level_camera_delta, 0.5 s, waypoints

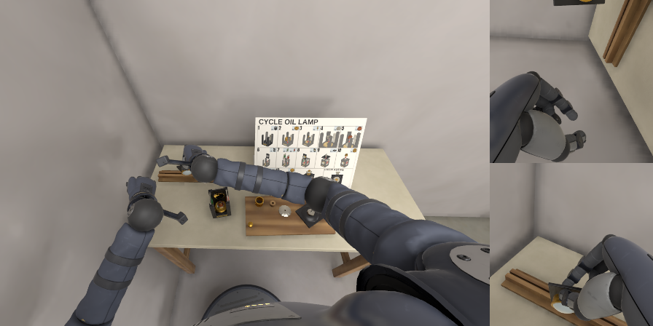R -218 530 420, -47 87 13, -10 -20 98, 0, tips 15 38 124, 17 52 125, 6 45 64, -10 42 57, -22 41 51. L -351 551 302, -69 71 8, -1 10 -99, 6, tips 15 -32 124, 15 -63 125, 6 -43 74, -10 -41 66, -22 -39 59. Camera 708, 0 78 63, 100 0 0

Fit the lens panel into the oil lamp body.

R595469439484489502501t501508497i501492497m500500499r499501499l500500500 L500500500500500500501t500500500i500501500m500500500r500500500l500500500
